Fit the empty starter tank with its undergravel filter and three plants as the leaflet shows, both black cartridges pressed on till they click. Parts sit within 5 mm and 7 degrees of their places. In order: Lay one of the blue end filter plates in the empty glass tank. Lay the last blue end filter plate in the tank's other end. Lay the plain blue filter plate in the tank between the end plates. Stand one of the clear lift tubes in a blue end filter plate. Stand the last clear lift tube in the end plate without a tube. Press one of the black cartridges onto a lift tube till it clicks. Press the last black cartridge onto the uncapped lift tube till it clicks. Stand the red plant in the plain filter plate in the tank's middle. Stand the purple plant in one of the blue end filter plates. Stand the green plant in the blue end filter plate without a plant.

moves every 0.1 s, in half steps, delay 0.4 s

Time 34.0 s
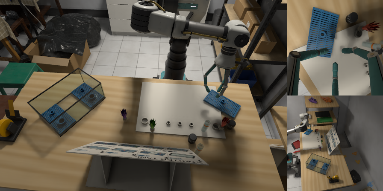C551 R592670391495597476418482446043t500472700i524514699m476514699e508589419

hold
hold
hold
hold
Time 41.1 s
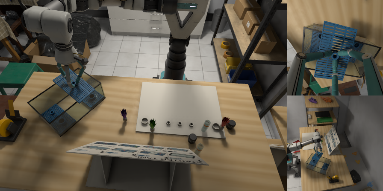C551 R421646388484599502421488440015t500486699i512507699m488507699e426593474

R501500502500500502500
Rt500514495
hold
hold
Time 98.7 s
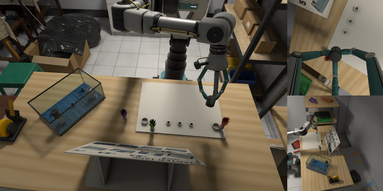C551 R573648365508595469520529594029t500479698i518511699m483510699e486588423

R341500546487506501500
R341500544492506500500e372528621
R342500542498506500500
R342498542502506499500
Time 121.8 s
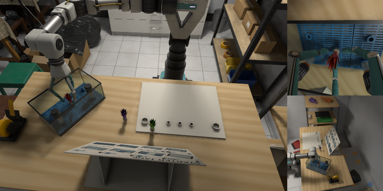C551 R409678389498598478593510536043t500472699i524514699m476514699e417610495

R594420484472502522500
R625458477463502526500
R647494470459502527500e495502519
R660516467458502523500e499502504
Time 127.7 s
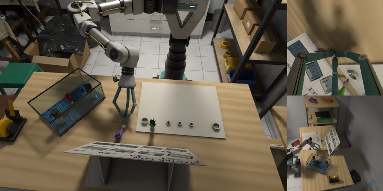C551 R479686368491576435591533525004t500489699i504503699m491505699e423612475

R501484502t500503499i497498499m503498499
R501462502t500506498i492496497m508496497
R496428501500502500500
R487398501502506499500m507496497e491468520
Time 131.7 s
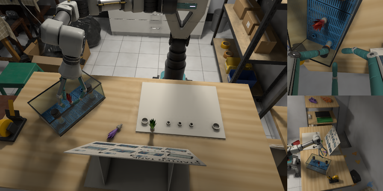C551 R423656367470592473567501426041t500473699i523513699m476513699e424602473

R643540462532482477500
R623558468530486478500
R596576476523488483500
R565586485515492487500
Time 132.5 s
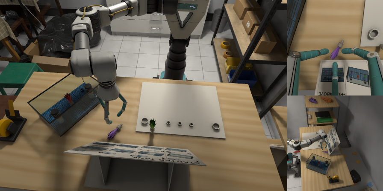C551 R467668357494600492579500439040t500474699i523513699m477513699e442605447

hold
hold
hold
R502510500
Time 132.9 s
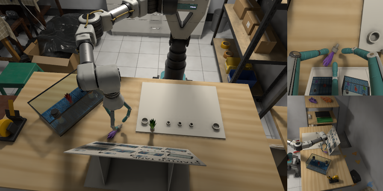C551 R472680356498600496580500441040t500474699i523513699m477513699e444610444

R502524500
R502542500
R501552502
R501548502e503518495
R503538503
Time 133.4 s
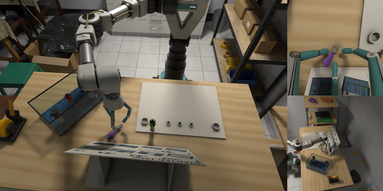C551 R472681356498600496580499441040t500474699i523513699m477513699e444611444

R503522503
hold
hold
hold
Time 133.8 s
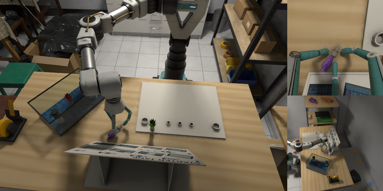C551 R472689356498600496580500441040t500474699i523513699m477513699e444614444

hold
Rt500505500i496497500m504498500
Rt500510500i491495500m509495500
Rt500506500i494497500m505497500
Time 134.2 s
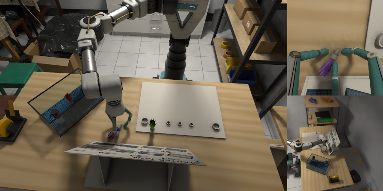C551 R472692356498600496580499441040t500474699i523513699m477513699e444614444

Rt500504499i494497498m506497498
Rt500508498i490494497m510494497
Rt500510497i487492496m513493496
R501488502500498502500i490493497
R503472503500494502500t500511497m510493496
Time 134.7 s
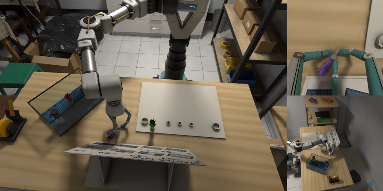C551 R472692356498600496580499441024t500482699i516510699m484509699e444614444

R511458507501476502500m510492496
R521454515504448501500
R532460522506422501500t500510497i491493496
R537470527506404501500
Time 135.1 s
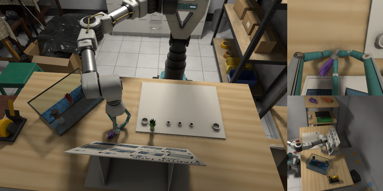C551 R472692356497600496581500441017t500483699i511508698m488508698e444614444

R538476530508396502500
R540482530508392502500
R540482530508390502500
R542484529506390499500
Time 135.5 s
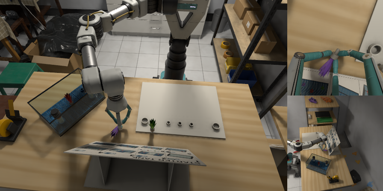C551 R475685358498600497594501466017t500484699i511508698m488508698e444612444

R542482529506390499500
R540484530506390499500
R540484530507390498500m509491496
R540484530507390498500e502492499
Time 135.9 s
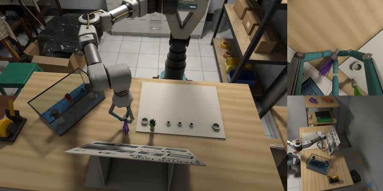C551 R481683363498600499597502525017t500484699i511508698m488508698e444611444

R540482530507390498500
R540482530505390497500
R542482531505390495500
R541484528505390495500
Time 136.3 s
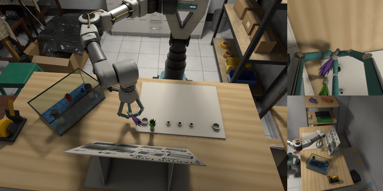C551 R487680368498600502565500576017t500484699i511508698m488508698e444610444

R541486528506390493500
R540486530506390493500
R540488530506390493500i492492497m509491496
R540488530504390493500
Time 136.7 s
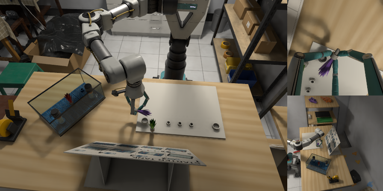C551 R493678372498600504510497599017t500484699i511508698m488508698e444609444

R542490531504390493500
R540492530504390491500e505500495
R540496530504390491500
R541500528504390491500
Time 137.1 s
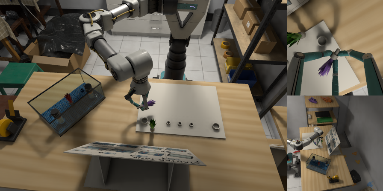C551 R499676377499600506452494587017t500484699i511508698m488508698e445609443

R537510527504402491500
R530522522504420493500
R521540515503446495500
R512558509
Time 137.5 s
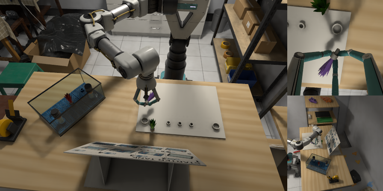C551 R506676381500600507410496544017t500483699i511507698m488507698e446609442

R505566505
R503558503
R501540502498498500500
hold
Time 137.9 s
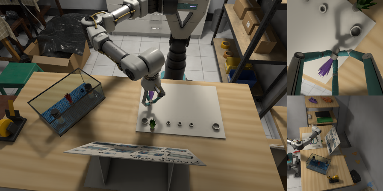C551 R510680385500600509400500503017t500483699i511507698m488507698e447611441

R501508502
hold
hold
Ri493492497m509490496
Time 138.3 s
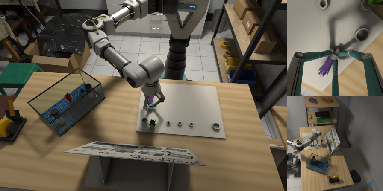C551 R510689385500600509400500500017t500483699i511507698m488507698e447616441

hold
Rt500505498i496496498m504495498
Rt500501500i500501500m500501500
Rt500499500i501501500m499501500
Rt500499500i501501500m499501500
Rt500498500i502501500m498500500
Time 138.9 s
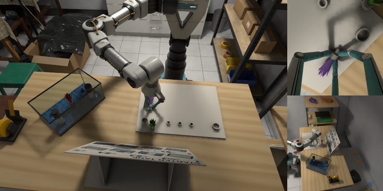C551 R510690385500600509400500499017t500483699i511507698m488507698e447616441

Rt500498500i503501500m497501500
Rt500492500i509504500m492504500
Rt500493500i509504501m492504501
Rm494503501
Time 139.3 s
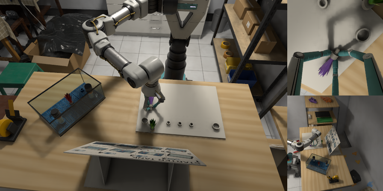C551 R510690385500600509400500499020t500481699i512509698m487509698e447616441

hold
R502488500i501501500
R502472500
R501458502498498500500i501500500
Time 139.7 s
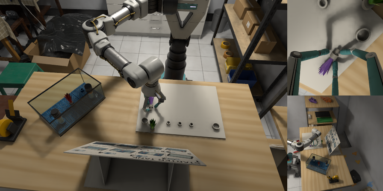C551 R510690385500600509400500499036t500474699i520512699m479512699e447616441

R503454505496496501500
R504458509485486501500
R505464515471474501500
R503470521456462502500
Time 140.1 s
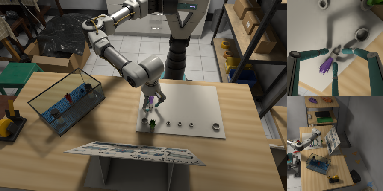C551 R510688385500600509400500499040t500473699i523514699m477513699e447616441

R502478527448456504500e439484568
R503482530445452507500
R503486530444450511500
R506490526448454512500
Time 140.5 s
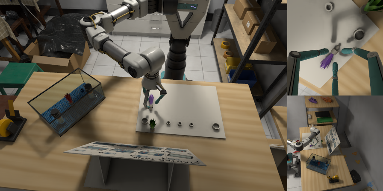C551 R510682385499600499400499491041t500473699i523513699m477513699e445613443

R505492524456460514500
R504492517467472510500
R503494511480484507500
hold
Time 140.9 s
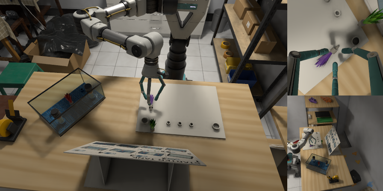C551 R510679387499595469406488467041t500473699i523513699m477513699e435610453

hold
hold
hold
R504512501t500498500i501501500m498501500
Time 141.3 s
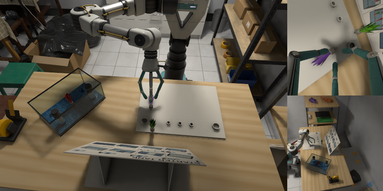C551 R511677389500588453413477457041t500473699i523513699m477513699e430611460

R506526501500502500500
R506544501498504501500
R505552503498506501500
R505550503
R503540503
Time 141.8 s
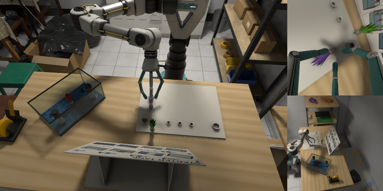C551 R511678389500587451413476456041t500473699i524513699m477513699e430611461

R503524503498502500500
hold
hold
hold
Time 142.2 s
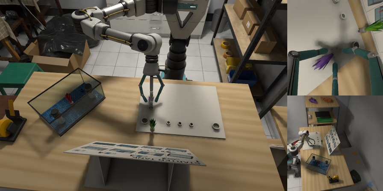C551 R511685389498587451413475458044t500471699i524514699m475514699e431614459

hold
Rt500504500i496498500m504498500
R502498500
Rt500504500i496498500m504498500
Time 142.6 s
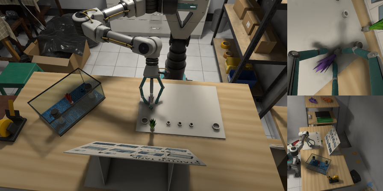C551 R511689389498587450412475459044t500471699i524514699m475514699e431616459

Rt500504500i497498500m504498500
Rt500504500i497498500m504498500
Rt500504500i497498500m504498500
Rt500504500i501500500m504498500
R501498502t500504500i501500500m504498500
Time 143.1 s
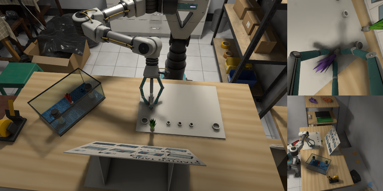C551 R511689389498587450412475459036t500475699i520512699m479512699e431616459

Rt500504500m504498500
Rt500504500m503498500
Rt500504500m503497500
Rt500504500m504497500
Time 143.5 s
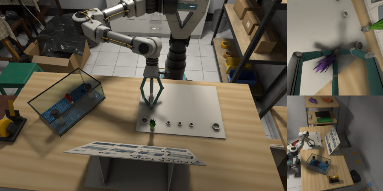C551 R511689389498587450412475459027t500481699i519511699m484510699e431616459

Rt500501499i496498499m503498499
Rt500505498i490495497m508495496
R502486500t500507498i489494497m509494496
R502464500t500508498i492496498m508494497
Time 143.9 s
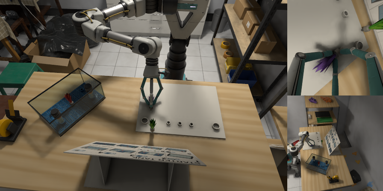C551 R511689389498587450412475459022t500485699i520511699m488508699e431616459

R490440500499512496500i498498500m504495499e490472514
R471422499497530487500i498499500
R448420496495552478500t500503500i496498499m505497499
R427434495493572470500t500504499i494497498m506497498
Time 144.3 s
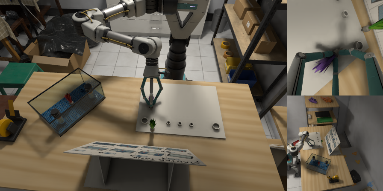C551 R511688389498587450412475459013t500488698i514508698m492506698e431616459

R425452494491572469500t500499502i500500502m499500502
R450472496493552478500t500500502i501501503m499500502
R475486500t500501502m501499502
Rt500504500i497498500
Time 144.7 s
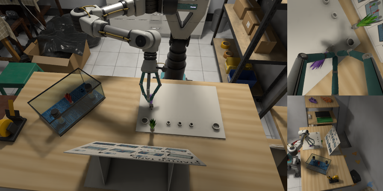C551 R507678388497586449406480471003t500493697i510506697m496502697e429612462

Rt500505500i496497500m503498500
Ri496498500
Rt500499499i498499500m499500499
R507500504496510493500t500493499i503502500m494502499
